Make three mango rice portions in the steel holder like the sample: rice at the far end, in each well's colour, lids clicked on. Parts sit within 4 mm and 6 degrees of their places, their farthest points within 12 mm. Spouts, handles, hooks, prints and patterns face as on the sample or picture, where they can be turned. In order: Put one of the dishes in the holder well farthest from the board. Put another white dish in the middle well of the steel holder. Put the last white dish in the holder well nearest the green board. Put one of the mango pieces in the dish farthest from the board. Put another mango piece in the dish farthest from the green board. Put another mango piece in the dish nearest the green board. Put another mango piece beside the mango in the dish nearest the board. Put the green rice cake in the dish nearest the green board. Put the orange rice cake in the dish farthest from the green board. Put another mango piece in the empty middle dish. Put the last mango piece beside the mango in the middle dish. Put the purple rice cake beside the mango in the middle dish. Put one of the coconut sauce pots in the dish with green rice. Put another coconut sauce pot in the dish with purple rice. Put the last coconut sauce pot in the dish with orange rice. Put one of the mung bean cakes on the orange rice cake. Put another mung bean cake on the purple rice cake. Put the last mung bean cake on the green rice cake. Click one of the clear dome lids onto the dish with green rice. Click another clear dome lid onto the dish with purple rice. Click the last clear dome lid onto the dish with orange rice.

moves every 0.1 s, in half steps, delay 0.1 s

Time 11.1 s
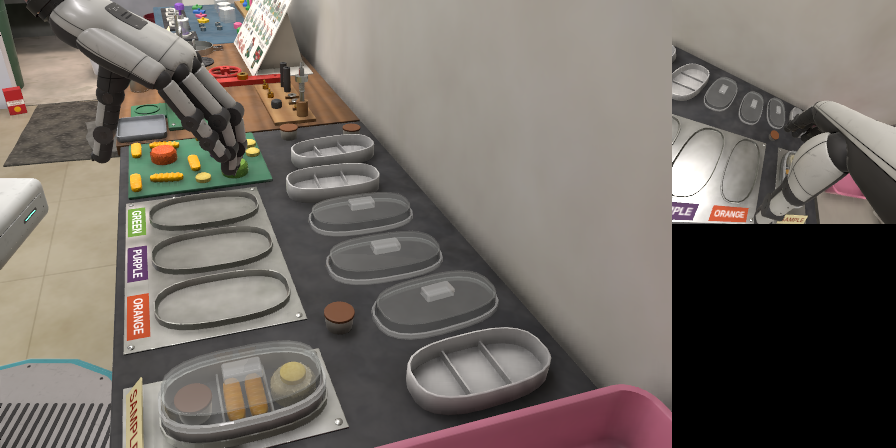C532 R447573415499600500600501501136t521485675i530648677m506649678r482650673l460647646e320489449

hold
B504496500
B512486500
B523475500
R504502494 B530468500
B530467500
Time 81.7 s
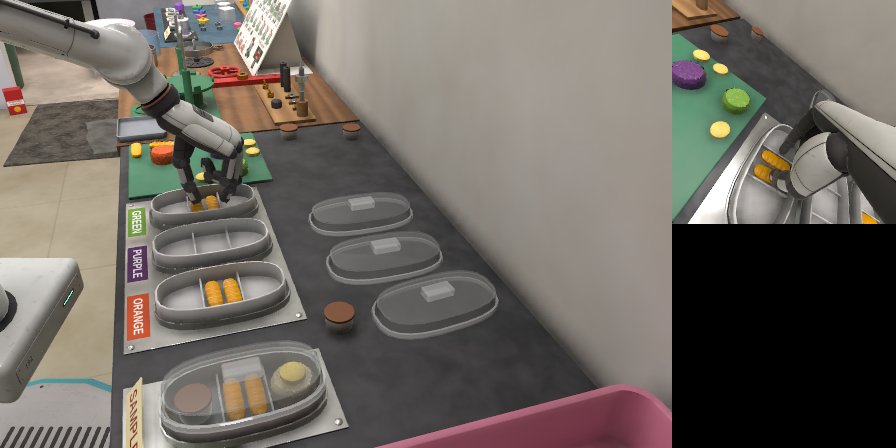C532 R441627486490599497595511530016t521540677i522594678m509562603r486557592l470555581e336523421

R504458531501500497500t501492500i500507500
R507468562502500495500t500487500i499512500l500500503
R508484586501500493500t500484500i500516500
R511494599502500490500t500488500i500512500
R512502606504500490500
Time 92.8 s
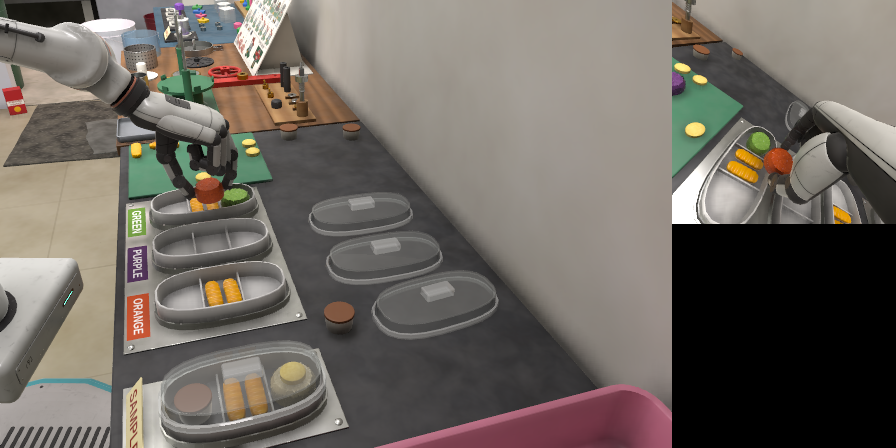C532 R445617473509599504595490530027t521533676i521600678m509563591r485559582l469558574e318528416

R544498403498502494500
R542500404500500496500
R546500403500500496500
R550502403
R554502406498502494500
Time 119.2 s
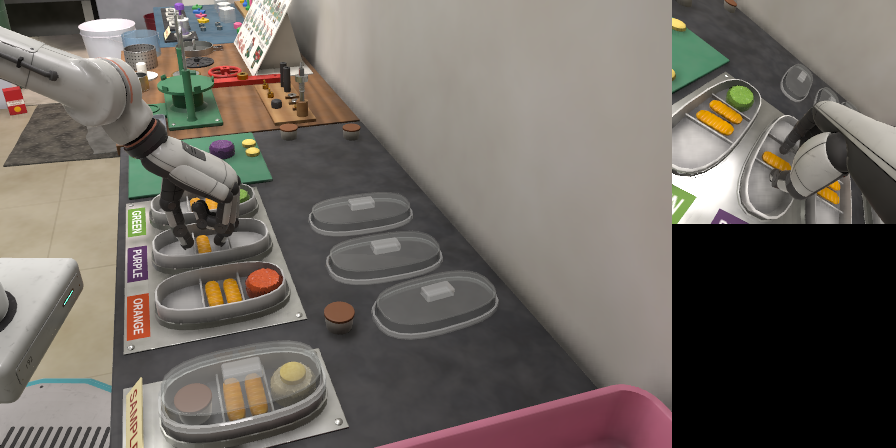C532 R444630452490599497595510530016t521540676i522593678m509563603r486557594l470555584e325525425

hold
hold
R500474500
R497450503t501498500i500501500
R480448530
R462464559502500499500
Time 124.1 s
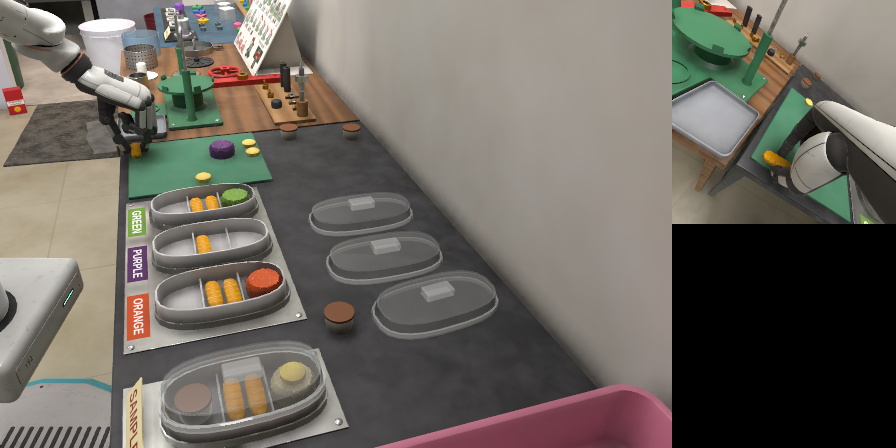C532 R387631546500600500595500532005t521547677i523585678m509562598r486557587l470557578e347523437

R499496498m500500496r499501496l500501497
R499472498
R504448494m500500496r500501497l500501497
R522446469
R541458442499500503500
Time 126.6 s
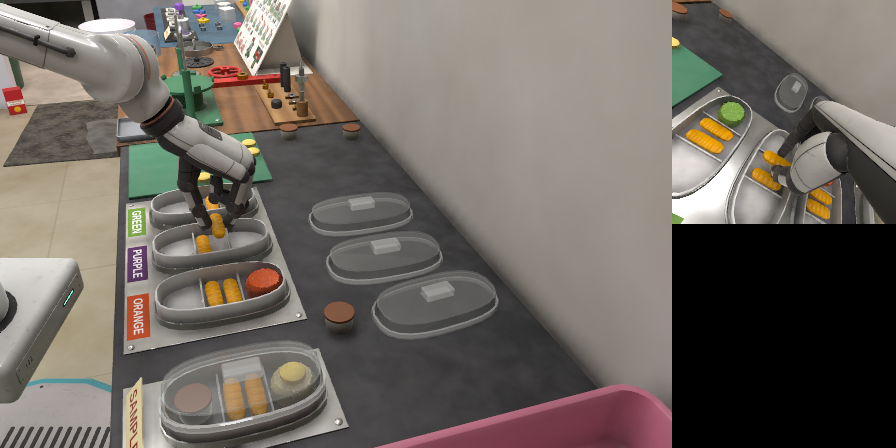C532 R451623454489599498595511530006t522547677i523585678m510563592r486560581l469559574e330524426

R500500500
hold
hold
hold
hold
R498500501
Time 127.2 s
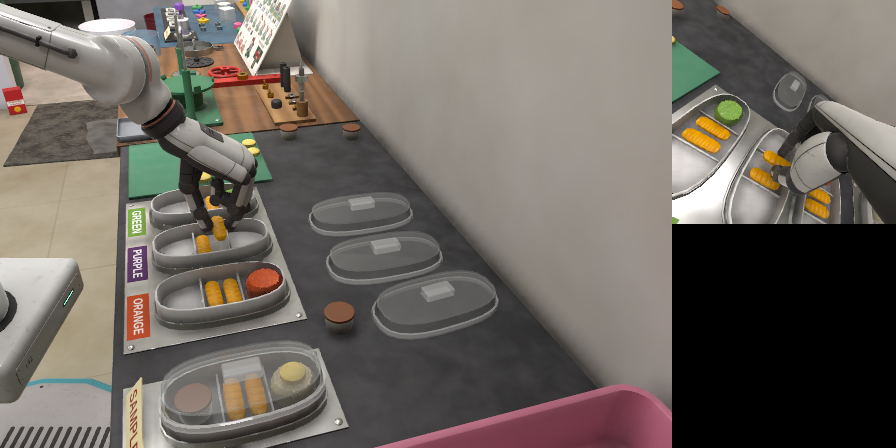C532 R451623454490599497595511529006t522547677i523585678m510563592r486560581l469559574e330524426

hold
hold
hold
R499508498
R499518498
R499522498500502500500
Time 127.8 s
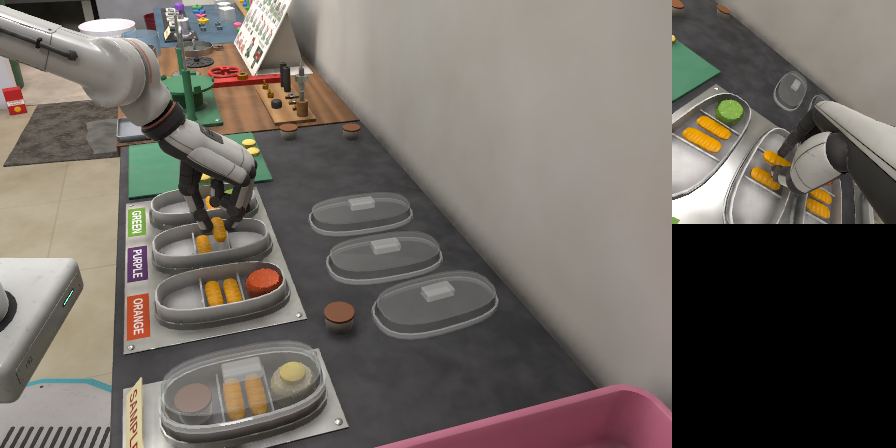C532 R451625454490599497595511529006t522547677i523585678m510563592r486560581l469559574e331524426

R499518498t501504499i500496499
R500512500t500501500i500499500
R500508500t500499500i500501500
Rt500499500i500501500
Rt500498500i500502500
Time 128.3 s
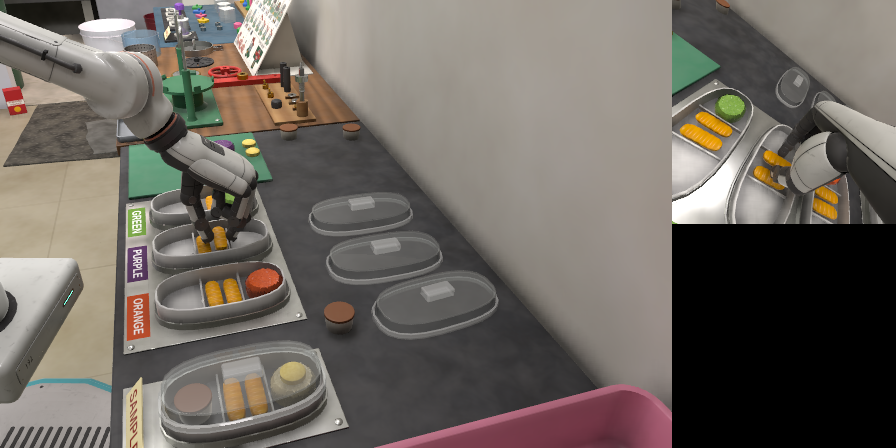C532 R451628454490599497595511529008t521546677i522586678m510563592r486560581l469559574e332524426

Rt500498500i500503500
Rt500494500i499506500m500500503r500499502l500499502
Rt500495500m500499507r500500505l501497504
Rt500497500m499500506r499500506l501498508
Rm499499509r499500505
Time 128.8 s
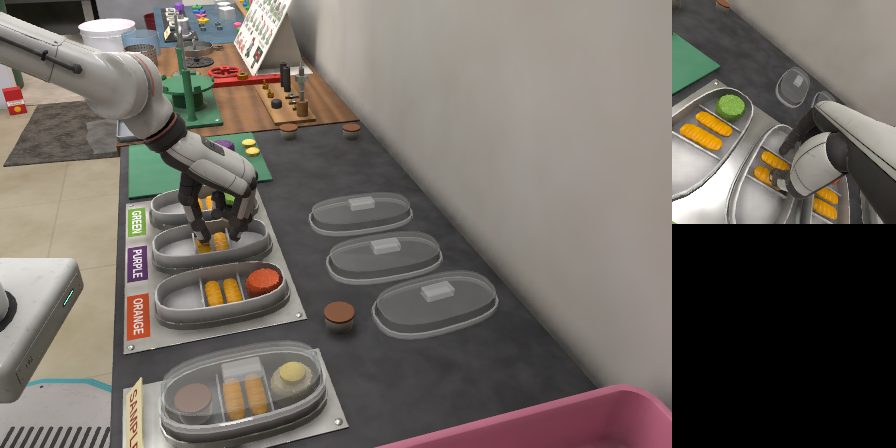C532 R451628454490599497595511529016t521540677i522593678m509563597r486560586l470556578e332524426

Rm499499507l500500505
R499496498r500500503
R499478498m500500503l500500502
R499462503t500498500i500502500r500499502l501500502
R493458529499500498500t500493500i500507500r500499502
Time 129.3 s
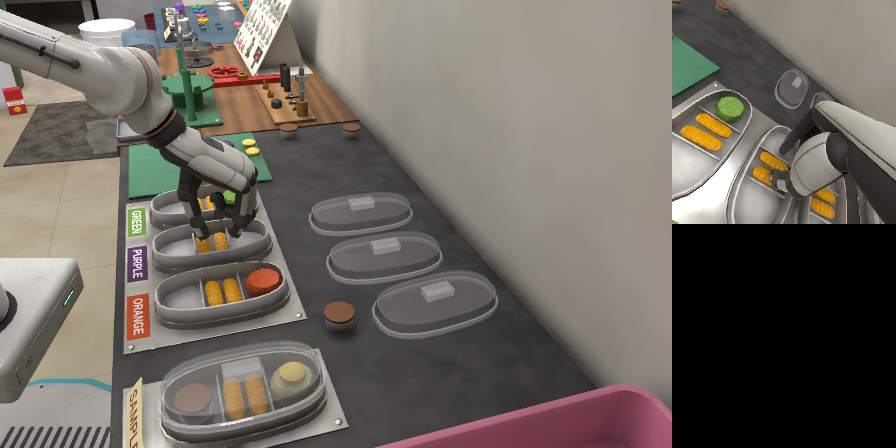C532 R451625454490599497595510528016t521540677i522593678m509561605r485560591l469556583e331524426

R488468559501500497500t500487500i500512500
R485482582501498497500t500484500i499516500r500499501
R482492597501498497500t500487500i499513500r500499501
R481498604503500497500
R481500604503500497500r500499501
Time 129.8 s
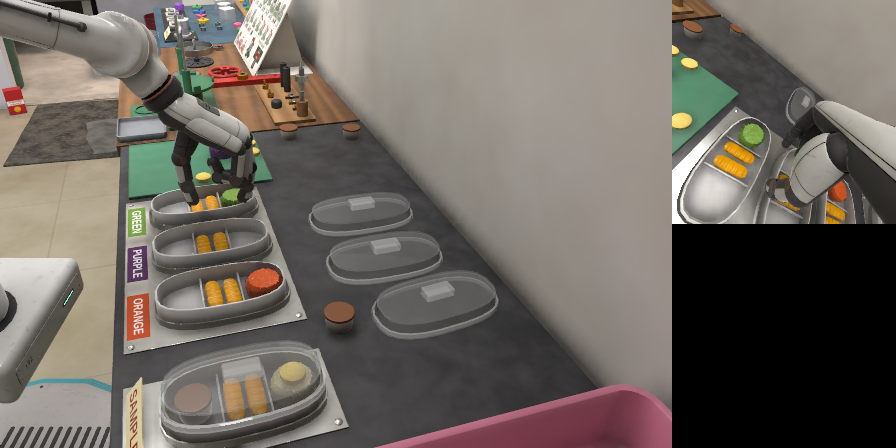C532 R447619477493600497595507529044t521522677i521612678m509562605r486558593l470556585e332524421

R479500600503500497500
R480500602505500496500
R481500604
R480500602504498498500
R479500600505498496500
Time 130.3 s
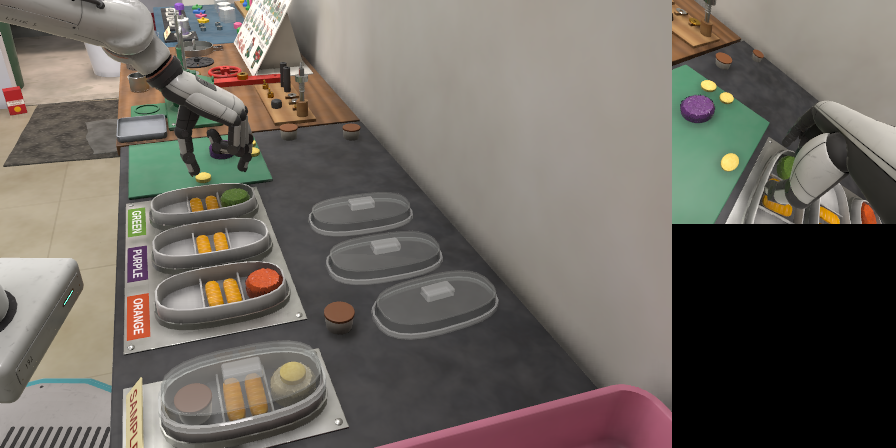C532 R443619502496600498596504529045t521521677i521612678m509562605r486557593l470556585e340523423

R479500600
R480500602503500497500
R482500601503500497500
R481504599505498496500
R481508595
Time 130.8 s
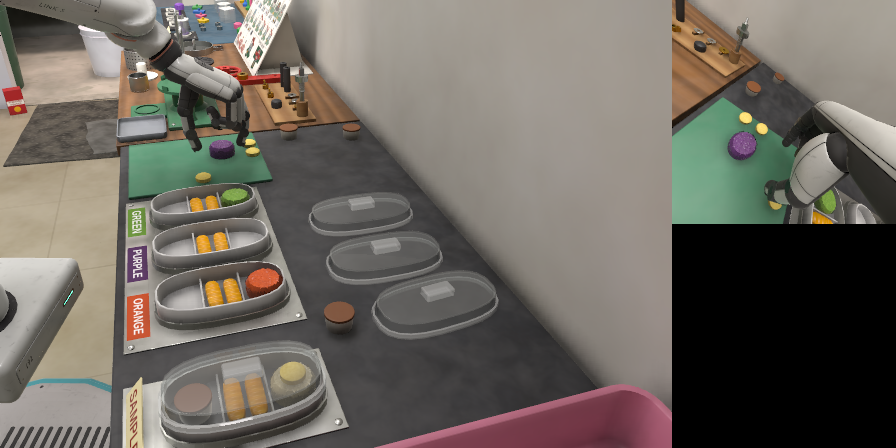C532 R437620534501600499596499530045t521521677i521612678m509562605r486557593l470556585e352523437

R485516573504500498500
R490518548
R494512522504500498500
R500502504
hold
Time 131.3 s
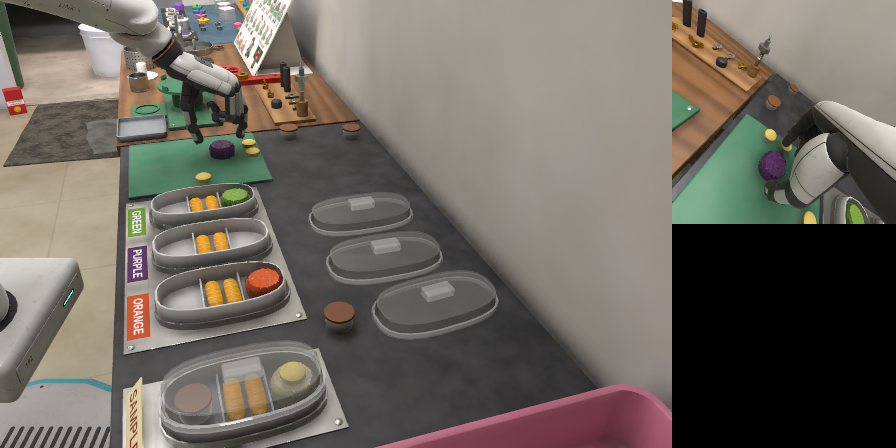C532 R435624546502600500596498529045t521521677i521612678m509562605r486557593l470556585e356525446

hold
hold
hold
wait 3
R500510496
R500522496
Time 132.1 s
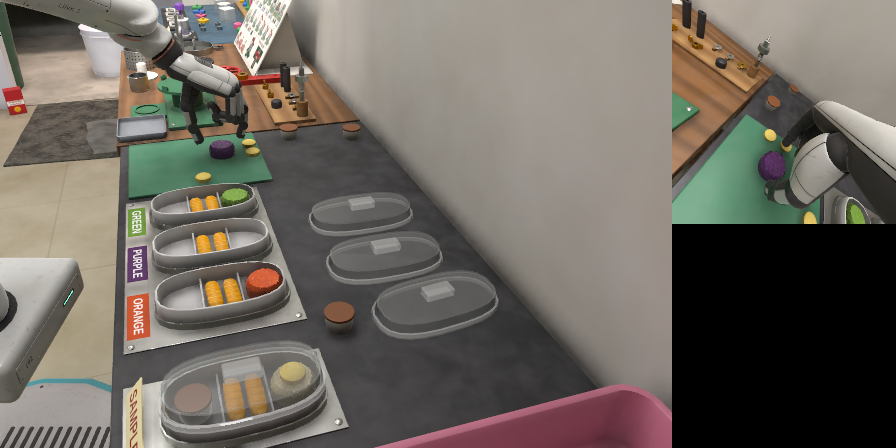C532 R435624546502600501596497529045t521521677i521612678m509562605r486557593l470556585e356525445

R498526496
R499522498t500505500i500497500
R499516498t500510500i500491500
R499510498t500514500i500487500
Rt500512500i500487500
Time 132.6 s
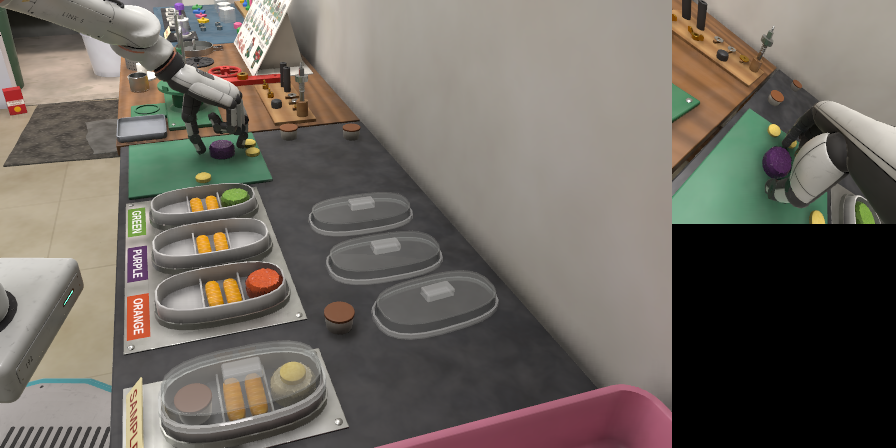C532 R435630546502600501596498529039t521525677i521609679m509562605r486557593l470556585e357525447

Rt500501499i500496499m500500499l500500499
Rt501503498i501494498m500500496r500500496l500500496
Ri501495498m500500495l501500496
Rt501509499i501493499m500500495r500500496l501501496
Rm500500495r500500496l501501496
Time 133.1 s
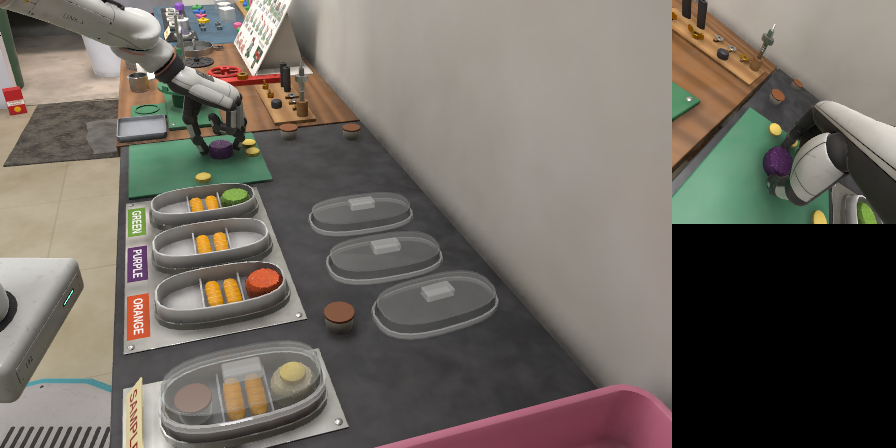C532 R435630546502600501596498529030t522530676i521601678m509562602r486557590l470556581e357525447

Rm500500496r500501496
Rt500507499m500500496r500501496l500501497
R501492497m500500496r500501496l500501497
R499470498
R500448494m500501497r500501497l500501498
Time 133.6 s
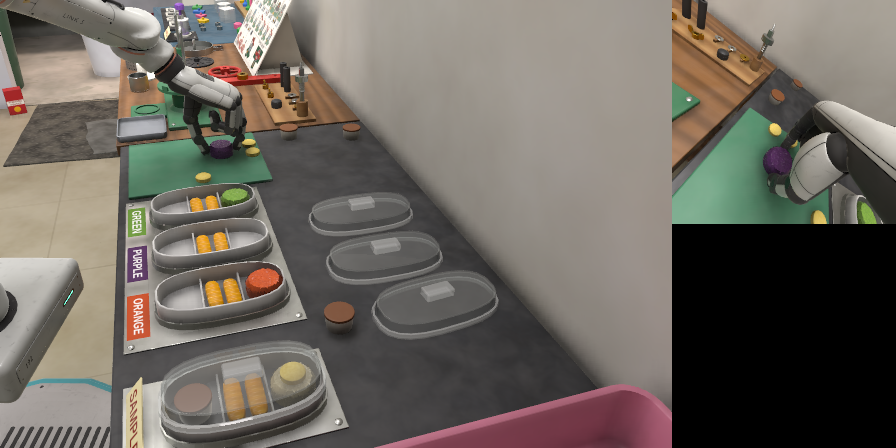C532 R435630546502600501596497529028t522532676i522601678m509562595r486558585l469558576e357525447

R506442469499500498500
R516452441501500497500i500494499r500502498
R524470418501500497500
R528488406500500496500
R528496401500500496500
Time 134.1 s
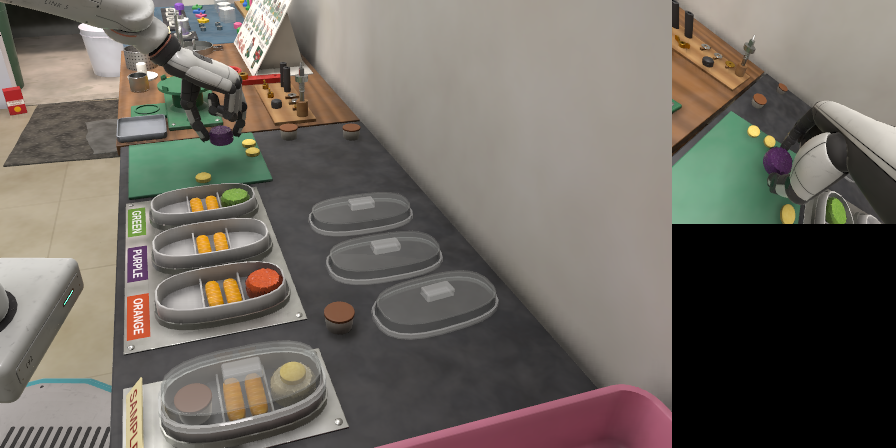C532 R439618534504600502595496529027t522533676i521600678m509563592r486560581l469559574e352523436

R527498400500500496500
R527498400500500496500
R529498399500500496500
R529498399500502496500
R529498399500502496500
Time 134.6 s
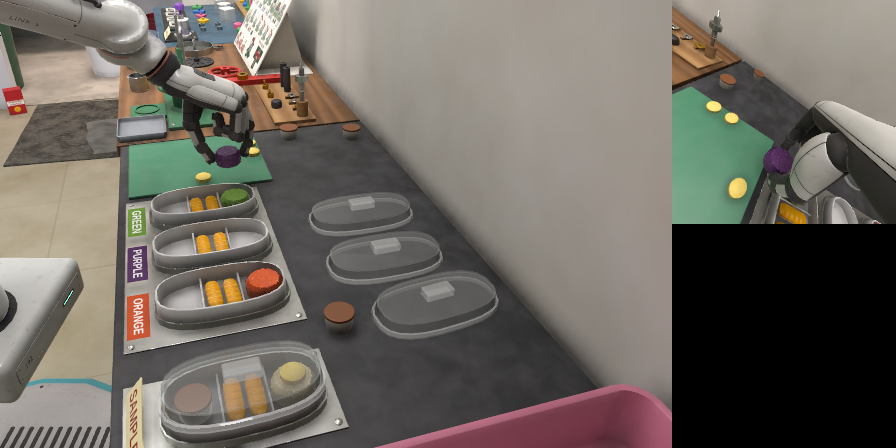C532 R447618504508600504595491530027t522533676i521600678m509563592r486560581l469559574e338523421

R528498401500500494500
R529498399
R528498397498502496500
R529498399500502494500
R529500403500500494500
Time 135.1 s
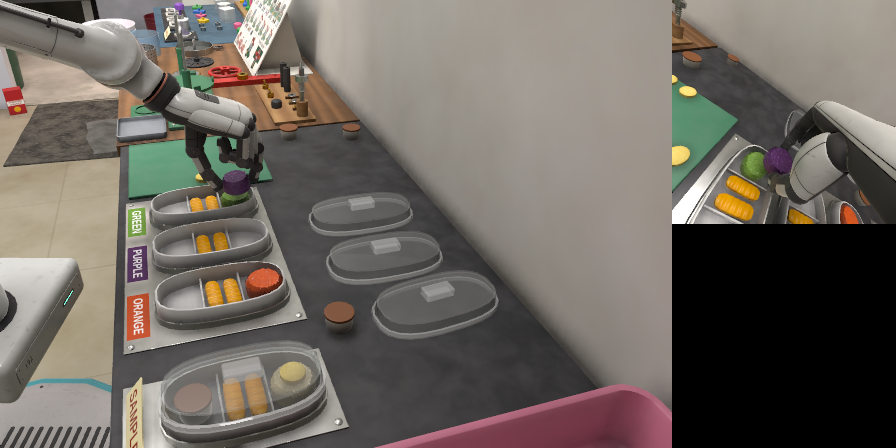C532 R455618480512599505595488529026t522533676i521599678m509563592r486560581l469559574e329525420

R527504409498500496500
R522510423498500496500
R515516442498500496500
R508512466
R503504488
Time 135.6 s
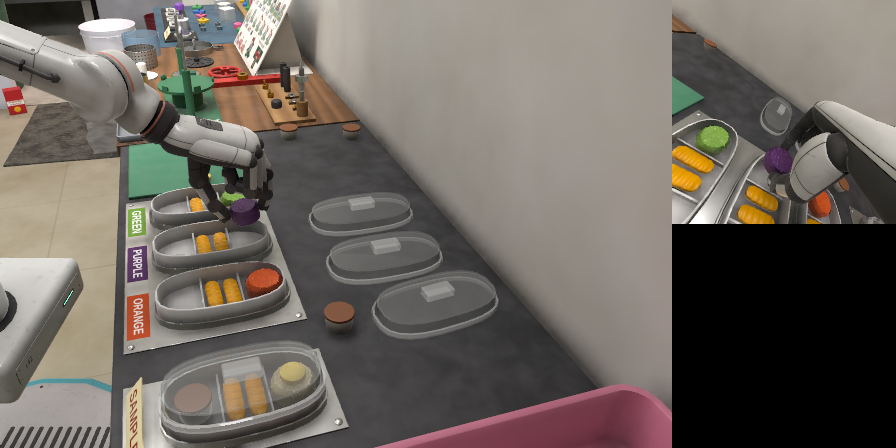C532 R461620457516599506594483529026t522533676i521599678m509563592r486560581l469559574e326525425

hold
hold
hold
hold
hold
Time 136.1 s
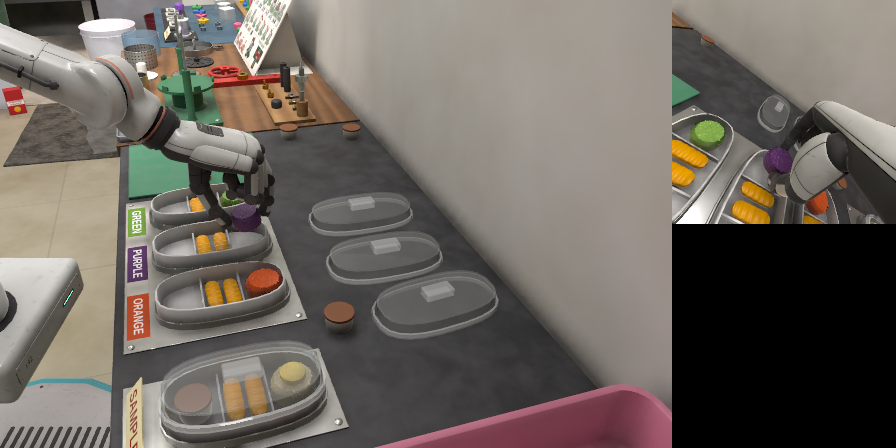C532 R462620457516599505594483529026t522533676i521599678m509563592r486560581l469559574e326525425

R498500501
hold
hold
hold
R500508500
R502518499
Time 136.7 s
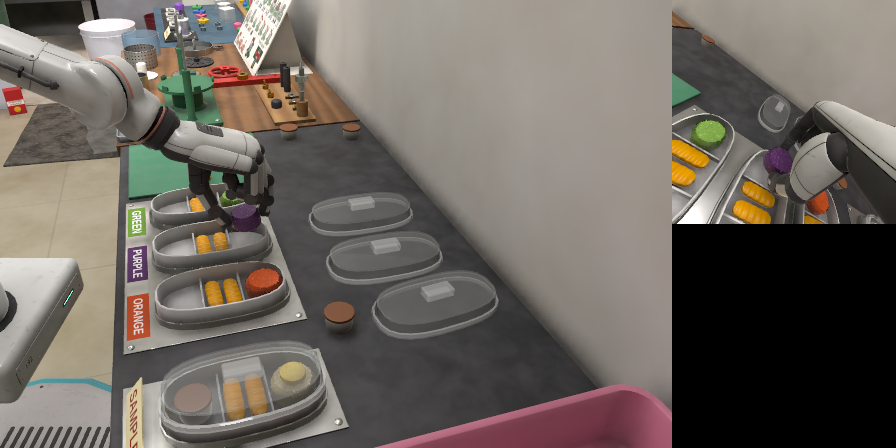C532 R461620457516599505594483529026t522534676i521599678m509563592r486560581l469559574e326525425

R502522499
R499520498t500504500
R497514499t500501500i500499500
R499508498t500499500i500501500
R500502500t500499500i500502500
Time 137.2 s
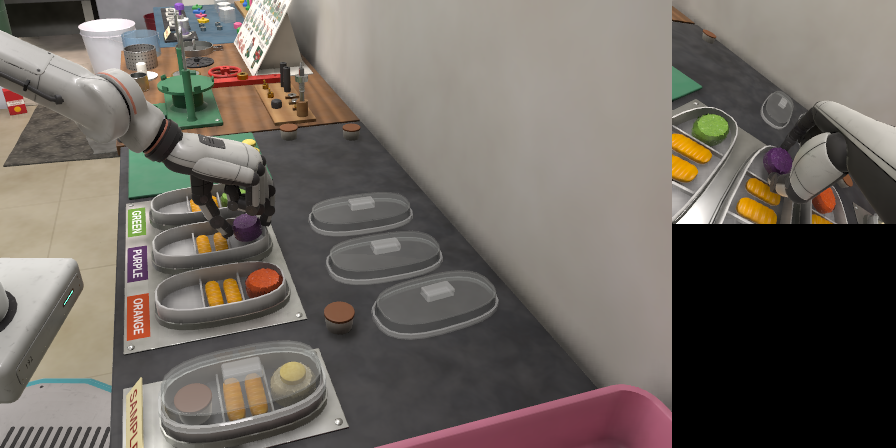C532 R462626457516599505594484529027t521533676i521599678m509563592r486560581l469559574e329524426

Rt500498500i500502500
Rt500497500i500504500m500500501r500499501l500499501
Rt500493500i500507500m500499507r500498506l500499502
Rm500500509r500499506l501496505
Rt500495500i500504500m500500509r500499504l501497505
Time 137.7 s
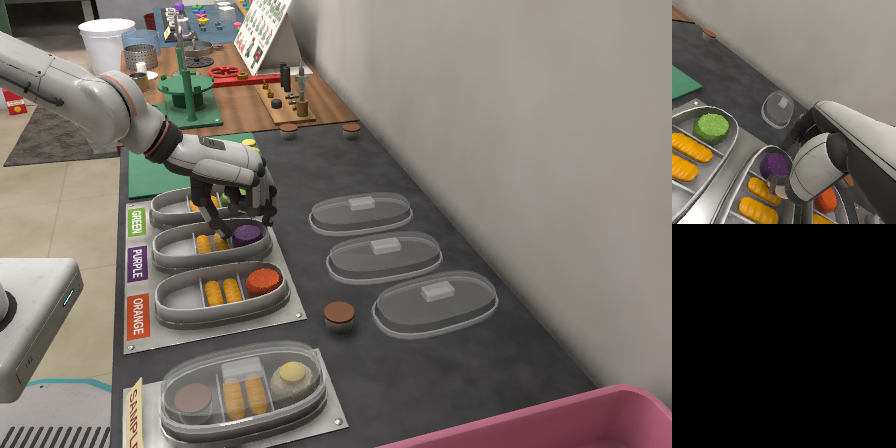C532 R462626457516599505594483529033t521529676i521604678m509562594r486559583l469558575e329524426

Rm500500506r500500503l501498505
Rm500500504r500500503
R499498498m500500503r500500503l501500503
R499484498r499500503
R502468495500502500500t500501500r500499504l500501503
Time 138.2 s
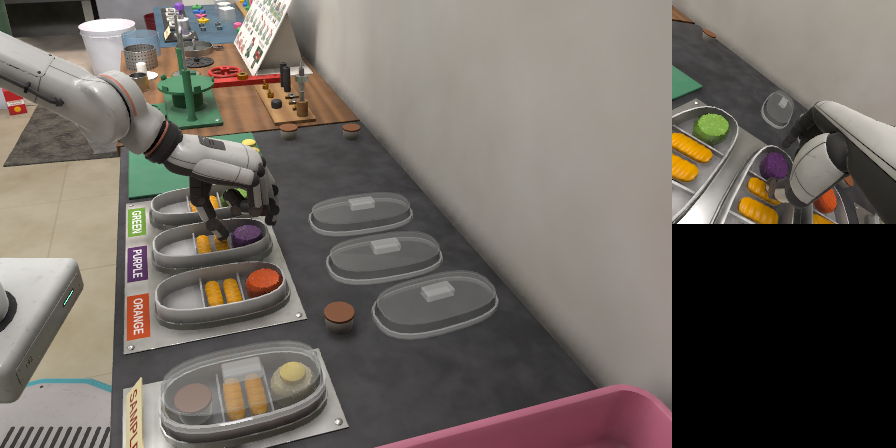C532 R462626457516599505594484529039t521524676i521608678m509562605r486558590l470555582e328524425

R514464481501510502500t500505500i501496500m500500499r500499502l500501501
R529472462500518504500t500501500i500499500m499500500r500499502l500500501
R548484443500524506500
R557492430500530506500m500500501
R561498424500532504500
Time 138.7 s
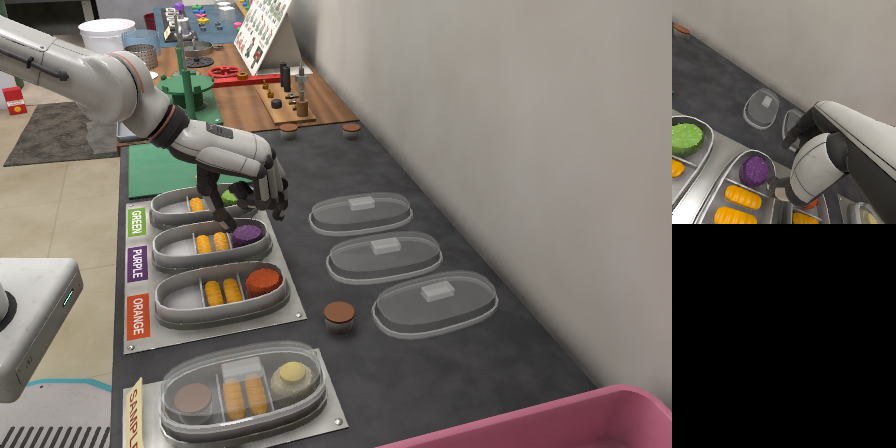C532 R469618447513599504598487515037t521526676i521607678m508562605r486557594l469555584e334523427

R561498424498532505500
R562500422498532505500
R562500422498530505500
R561500422497530503500
R561502422497532503500
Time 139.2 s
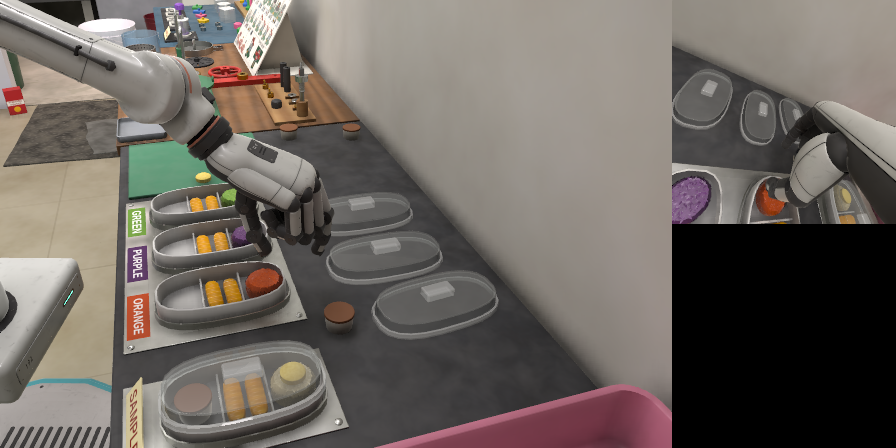C532 R485619429508600502599493488038t521526676i521607678m509562606r486557594l469555584e349522428

R560510425498532505500
R557518430498530505500
R543524447497524503500
R526524465498516501500
R513516484497508499500
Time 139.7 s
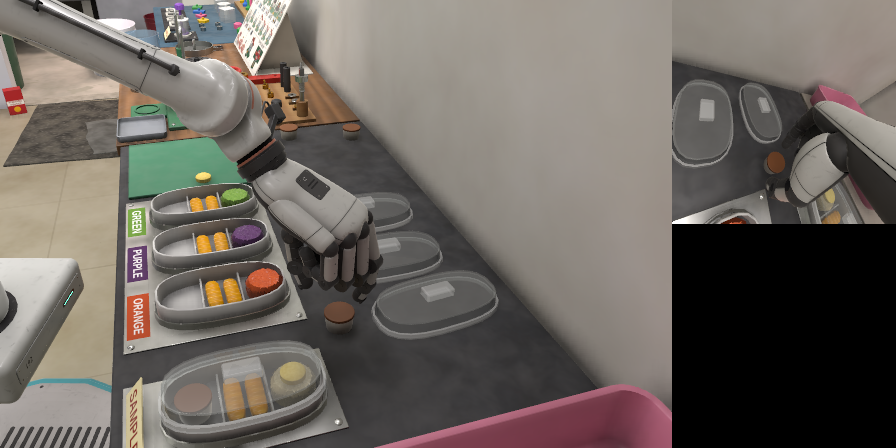C532 R500622410502600500592498462038t521526676i521607678m509562606r486557594l469555584e368525426

hold
hold
R496498500
R497500499
R496508502
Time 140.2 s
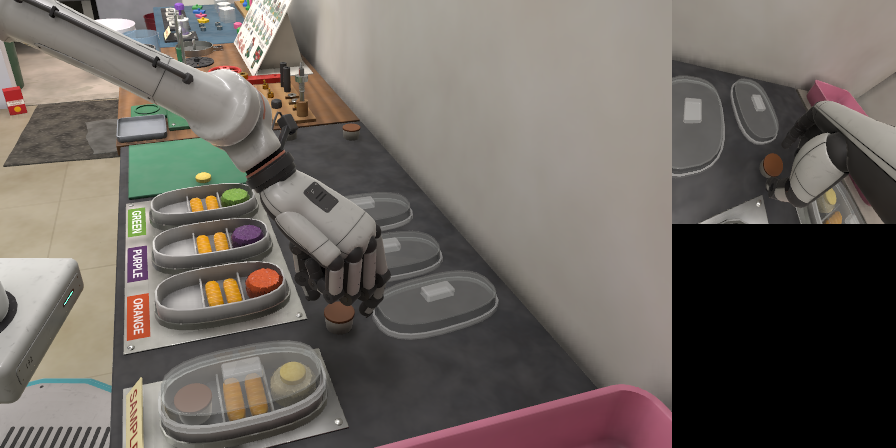C532 R501625408502600499591498458038t521526676i521607678m509562606r486557594l469555584e370526426

R497518503
R497522503
R498520501t500503500i500498500
R498512501t500509500i500492500
R497506499t500512500i500488500
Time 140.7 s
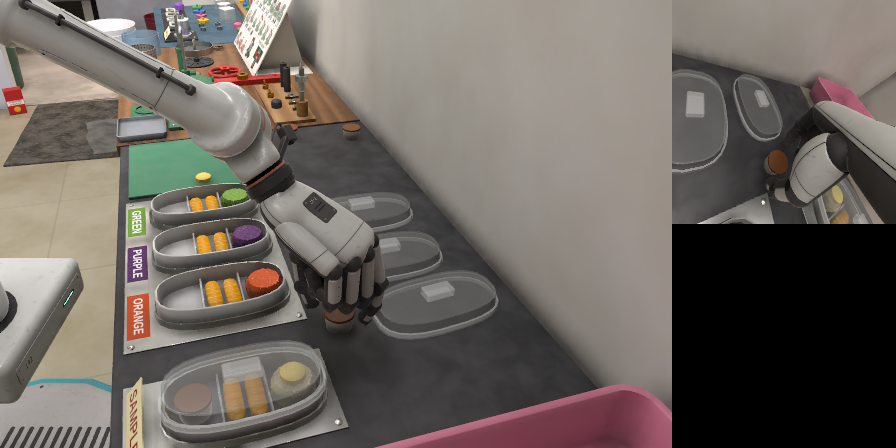C532 R501630408502600499591498458036t521527676i521606678m509562606r486557594l469555584e372526426

Rt500511500i500488500
Rt500501500i500499500
Rt500503499i500496499m500500497r500501497l501501498
Rt501504499i501495499m500499495r500500496l501501496
Rt501506499i501494499r500500496
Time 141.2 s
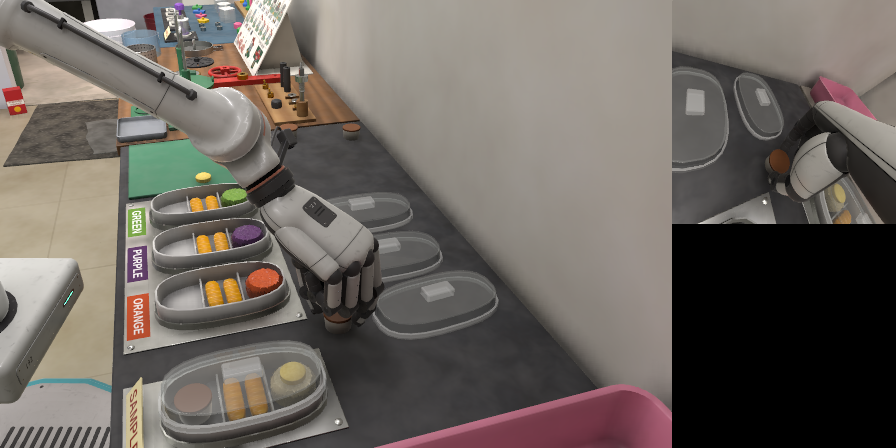C532 R501630408502600499591498458023t521536676i521598678m509562604r486557592l470556583e372526426

Rm500500495r500500496l501501496
Rt500506499i500495499m500500495r500500496l501501497
Rr500501496l501501497
Rm500500496r500501496l500501497
Rm500500496r500501496l500501497
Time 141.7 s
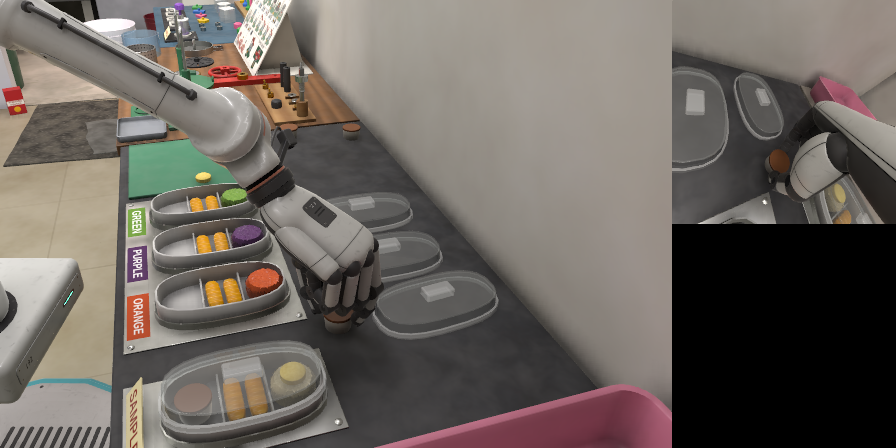C532 R501630408502600499591498458021t522536676i521597678m509561596r486558586l470557578e372526426

hold
Rm500501497r499502498l500501498
hold
hold
R498470501
R494442502500502500500
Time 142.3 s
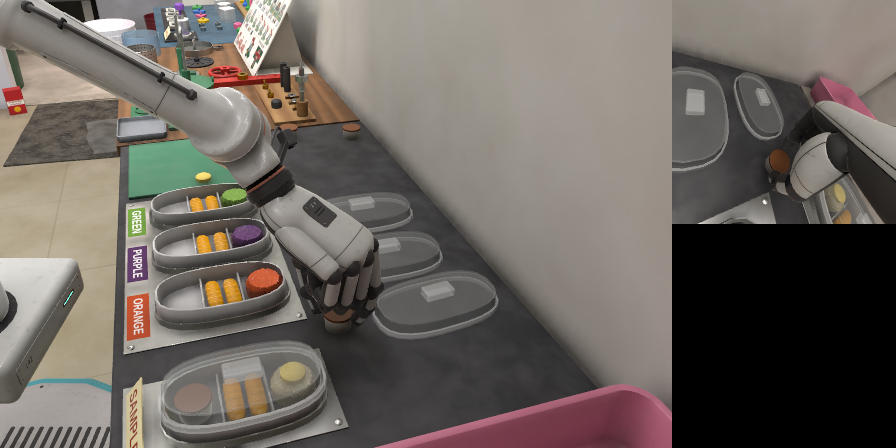C532 R501630408502600499591498458022t522536676i521597678m509563592r486560582l469559574e372526426

R479434517501502502500
R459444537502502504500
R440462553502502506500
R426482566503504507500
R421496570503504507500
